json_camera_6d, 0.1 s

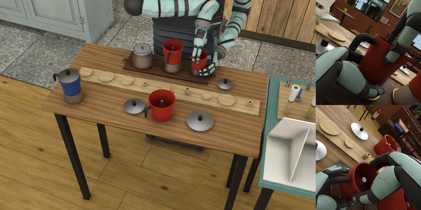R 172 -204 1419, 2 69 73, -41 67 -62, 56, tips 11 5 104, 18 75 106, 4 74 105. L 172 -163 1463, -94 35 -3, -28 -70 66, 51, tips 13 -9 104, 19 -70 105, 4 -75 106. Base. Camera 1788, -1 -69 -73
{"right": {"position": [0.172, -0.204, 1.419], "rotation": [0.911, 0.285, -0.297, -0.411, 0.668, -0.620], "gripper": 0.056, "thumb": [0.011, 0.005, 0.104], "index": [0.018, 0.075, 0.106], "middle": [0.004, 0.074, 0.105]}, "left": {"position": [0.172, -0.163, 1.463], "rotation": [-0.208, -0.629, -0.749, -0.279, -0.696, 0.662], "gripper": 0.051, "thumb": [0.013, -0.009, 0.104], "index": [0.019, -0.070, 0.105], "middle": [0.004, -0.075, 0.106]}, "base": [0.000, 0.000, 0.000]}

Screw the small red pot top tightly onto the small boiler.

{"right": {"position": [0.172, -0.204, 1.417], "rotation": [0.889, 0.326, -0.322, -0.458, 0.646, -0.610], "gripper": 0.041, "thumb": [0.024, 0.038, 0.097], "index": [0.015, 0.054, 0.104], "middle": [0.003, 0.065, 0.104]}, "left": {"position": [0.176, -0.163, 1.463], "rotation": [-0.210, -0.629, -0.749, -0.299, -0.688, 0.662], "gripper": 0.036, "thumb": [0.014, -0.038, 0.098], "index": [0.017, -0.051, 0.102], "middle": [0.004, -0.062, 0.103]}, "base": [0.000, 0.000, 0.000]}
